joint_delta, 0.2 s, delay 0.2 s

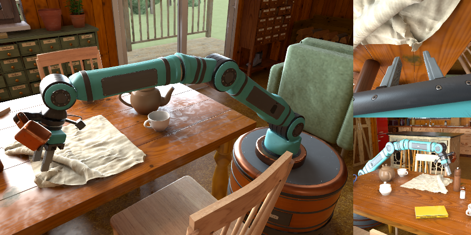R joints -11 48 42 0 66 -18, 1156 209 837, 40 8 -91, -46 88 -13, 44. Camera 979 909 1331, -29 -82 -49, -94 33 0

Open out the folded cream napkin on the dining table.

R496514518500458613500
